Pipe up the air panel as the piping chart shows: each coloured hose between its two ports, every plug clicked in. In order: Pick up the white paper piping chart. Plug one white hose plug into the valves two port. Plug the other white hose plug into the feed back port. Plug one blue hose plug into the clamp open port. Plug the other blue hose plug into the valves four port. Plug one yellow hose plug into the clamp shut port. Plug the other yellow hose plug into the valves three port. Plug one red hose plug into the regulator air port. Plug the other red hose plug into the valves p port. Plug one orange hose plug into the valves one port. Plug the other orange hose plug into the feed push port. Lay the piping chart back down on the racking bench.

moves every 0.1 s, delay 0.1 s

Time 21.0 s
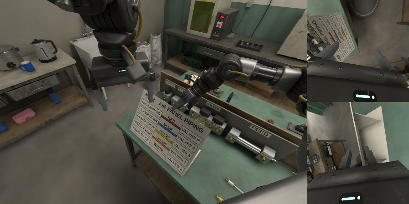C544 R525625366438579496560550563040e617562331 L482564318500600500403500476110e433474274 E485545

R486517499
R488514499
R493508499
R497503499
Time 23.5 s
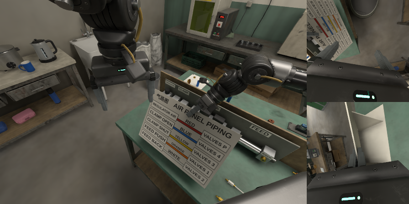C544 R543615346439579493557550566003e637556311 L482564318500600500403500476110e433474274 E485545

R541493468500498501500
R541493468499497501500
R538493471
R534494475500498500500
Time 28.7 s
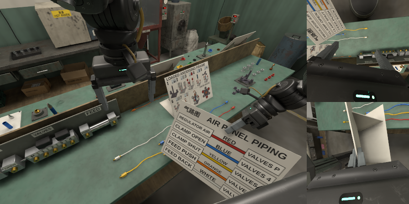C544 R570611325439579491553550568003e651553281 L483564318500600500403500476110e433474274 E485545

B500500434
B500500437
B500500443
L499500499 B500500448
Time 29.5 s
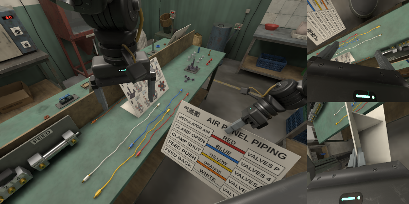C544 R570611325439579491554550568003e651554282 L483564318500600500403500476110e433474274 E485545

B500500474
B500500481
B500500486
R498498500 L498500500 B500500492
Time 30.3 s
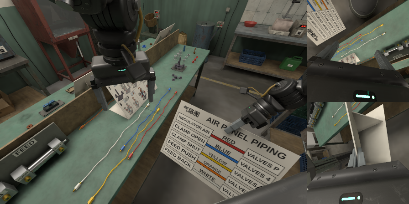C544 R570611325439579491554550568003e651554282 L482564318500600500403500476110e433474274 E485545

hold
E505501
E525506
E557512
E591520
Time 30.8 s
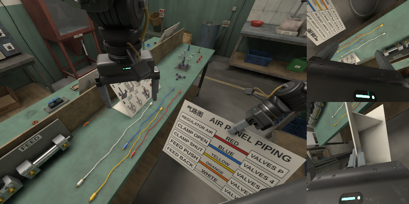C546 R578611318438579497560550563003e654553267 L490564319500600500401500485110e437474280 E491546

E616525
E627528
E620526
E598521
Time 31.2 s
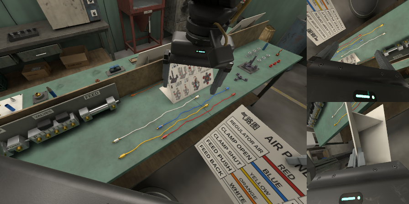C552 R608609270444579527583550525003e650552188 L533562313500600500407500536110e467472306 E520552

E564514
hold
hold
hold
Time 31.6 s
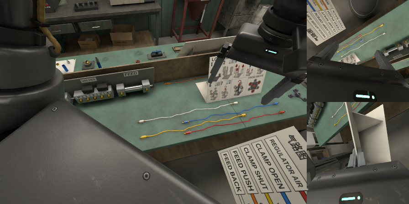C555 R613609245452579539586550507003e636551156 L548561305500600500416500555110e483471311 E533555

hold
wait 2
L493510504500499500460
L487521509500496500460
L480531514499486500460
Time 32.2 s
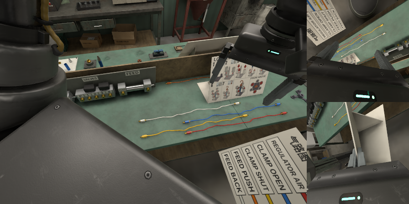C555 R613609245452579539586550506003e635551156 L547564305500600500416500554103e483472315 E533555

L477535517499474500460
L478535516498461500460
L480531513498452500463e495517529
L482529512498448500500e494517528
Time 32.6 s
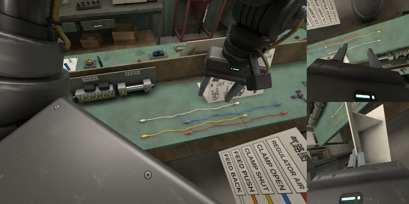C555 R613609245452579539586550506003e635551155 L539578311500600498401501515045e481479327 E533555

L482528511498447500500e493517527
L482528511498447500500e492519527
L482529512498446499500e491519526
L482529513499446498500e491518524
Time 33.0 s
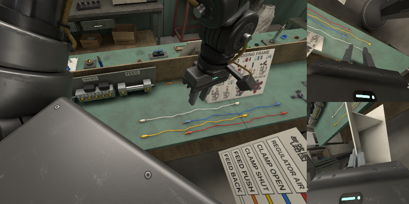C555 R613609245452579539586550506003e635551156 L532590317503600496418500443030e478487339 E533555

L482528513499447498500e492517521
L482528512499447498500e494517519
L482528512500447498500e497517516
L482528512500446498500e500517514
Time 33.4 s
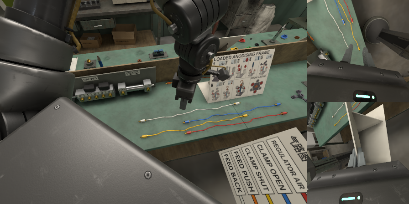C555 R613609245452579539587550506003e635551156 L525602322508600498481500402030e476494347 E533555

L482528513501446498500e503517512
L482528513501447498500e504525516
L482529512501448498500e506527516
L482529512502447498500e510526513
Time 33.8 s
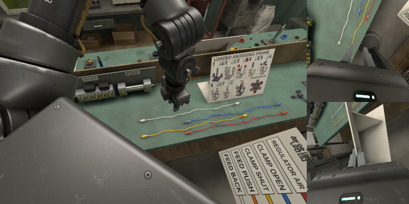C555 R613609245452579539586550506003e635551156 L517614327509599506554500416030e477504353 E533555

L482528513502447499500e510530513
L482528512502447499500e509532513
L482529512503446499500e508537514
L482529513503446500500e503540515
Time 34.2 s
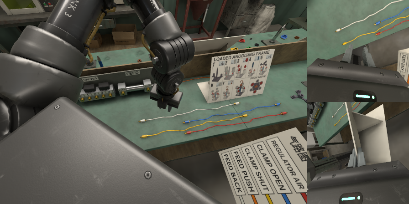C555 R613609245452579539587550506003e635551156 L510626333503599513597500477030e480517359 E533555

L482528513503446500500e500539514
L481529513503446501500
L482529512502447501500e492534512
L482528512502447501500e485537513
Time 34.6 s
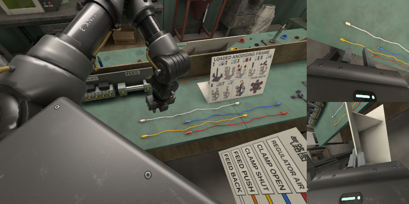C555 R613609245452579539587550506003e635551156 L503638338491598515586500551030e479532364 E533555

L481528511502447502500
L481529512501446502500
L482529512501448502500
L482530512501456502500
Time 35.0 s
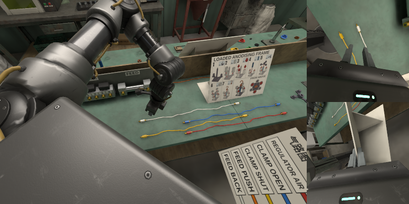C555 R613609245452579539587550506003e635551156 L495650343480598505526500596030e470546369 E533555

L481531512500465501500e470534507
L483528511500479500500e471531505
L486523509500490500500e483521502
L492513505e494511500
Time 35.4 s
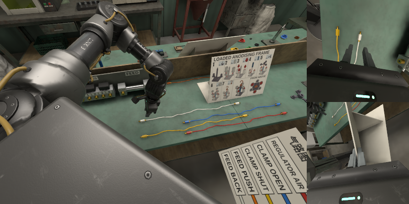C555 R613609245452579539586550506003e636551156 L488662348478597496484500599030e461557371 E533555

hold
hold
hold
hold
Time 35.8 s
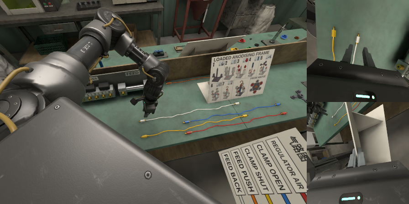C555 R613609245452579539586550506003e635551156 L487665349478597496482500598030e460559371 E533555

L494509498
L489519495500499500500
L488525495e491522499
L491525496500499500500e489526498
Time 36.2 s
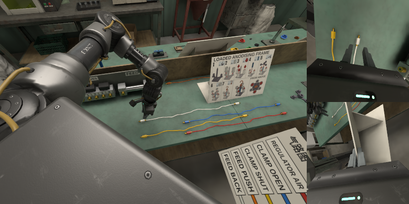C555 R613609245452579539586550506003e635551156 L484670347478597496482500598030e458564371 E533555

L495523498e493524497
L497520499
L499512500
L500504500
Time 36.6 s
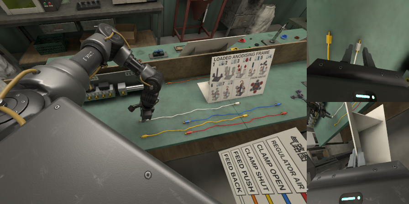C555 R613609245452579539587550506003e636551156 L482678347478597495481500598030e456572369 E533555

hold
hold
hold
L500501500
L500503500
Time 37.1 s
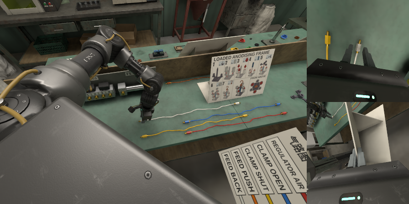C555 R613609245452579539586550506003e635551156 L483679347478597496481500598030e456572370 E533555

L500504500
L499504500
L499504500
L500505500
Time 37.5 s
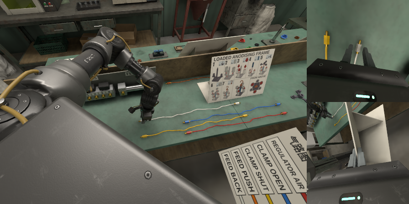C555 R613609245452579539586550506003e635551156 L482681347478597496481500598030e456573369 E533555

L500505500
L500505500
L500505500
L500505499
